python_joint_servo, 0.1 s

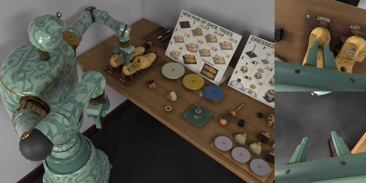R joints 143 49 -107 130 -89 104 -133, 338 -186 1120, -1 0 -100, 7 100 0, 53. L joints 63 86 -52 132 127 -114 136, 345 362 973, 0 -1 -100, -80 61 -1, 14. Torso joints 299. Base. Camera 624 -868 1982, -13 70 -71, 99 13 -6
right.servo_j([2.502, 0.853, -1.869, 2.260, -1.556, 1.822, -2.329])
right.gripper.move(0.053)
left.servo_j([1.095, 1.494, -0.905, 2.310, 2.225, -1.983, 2.375])
left.gripper.move(0.014)
torso.move(0.299)
base.move(0.000, 0.000, 0.000)

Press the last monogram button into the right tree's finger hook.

left.servo_j([1.085, 1.494, -0.910, 2.310, 2.206, -1.967, 2.365])
left.gripper.move(0.006)
